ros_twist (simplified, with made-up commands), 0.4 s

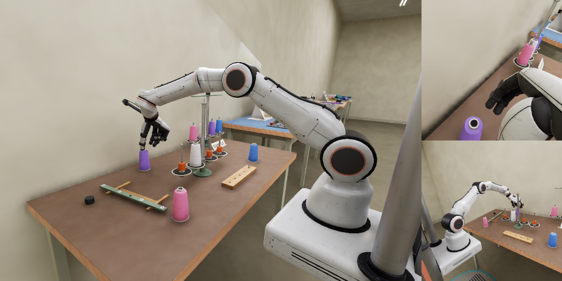R 903 55 141, 32 12 -94, 35 -94 0, 62, tips 21 25 176, 33 108 178, 9 108 178, -14 57 94, -30 55 84. Base. Camera -11 640 458, 62 -74 -27, -76 -65 3

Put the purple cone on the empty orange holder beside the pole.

twist: {linear: {x: 0.017, y: 0.004, z: -0.011}, angular: {x: 0.00, y: 0.00, z: 0.00}}
gripper: {position: 0.062}
thumb: {thumb_x: 0.000, thumb_y: 0.000, thumb_z: 0.000}
index: {index_x: 0.000, index_y: 0.000, index_z: 0.000}
middle: {middle_x: 0.000, middle_y: 0.000, middle_z: 0.000}
ring: {ring_x: 0.000, ring_y: 0.000, ring_z: 0.000}
little: {little_x: 0.000, little_y: 0.000, little_z: 0.000}
cmd_vel: {linear: {x: 0.000, y: 0.000}, angular: {z: 0.000}}
